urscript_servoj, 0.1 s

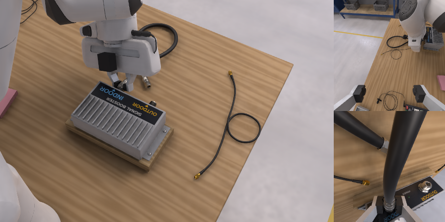R joints -20 26 32 137 -35 59 41, 428 -306 848, -42 -39 -82, 10 -92 38, 19. L joints 34 -4 1 139 89 21 64, 513 51 1084, 33 -67 -66, -93 -36 -9, 80. Camera 31 -690 1553, 47 31 -83, 58 -81 2
servoj([-0.3443, 0.4482, 0.5642, 2.3909, -0.6083, 1.0363, 0.7179]) # right
rq_move(194) # right
servoj([0.5996, -0.0744, 0.0115, 2.4291, 1.5459, 0.3744, 1.1215]) # left
rq_move(0) # left

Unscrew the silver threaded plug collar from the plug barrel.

servoj([-0.6243, 0.4471, 0.6990, 2.4526, -0.3750, 0.8695, 0.3011]) # right
rq_move(255) # right
servoj([0.5994, -0.0750, 0.0115, 2.4296, 1.5446, 0.3741, 1.1227]) # left
